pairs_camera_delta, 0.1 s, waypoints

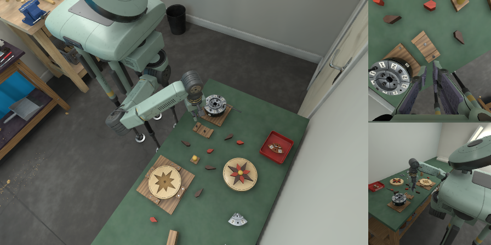R 61 -37 1026, 12 46 88, -93 36 -6, 14. Base. Camera 996, -11 -47 -87

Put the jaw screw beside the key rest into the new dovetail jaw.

position x=-5 y=+26 z=+24 rotation rx=-0.6 ry=-1.3 rz=-1.9 | base forward=+0 left=+0 turn_left=+0.0
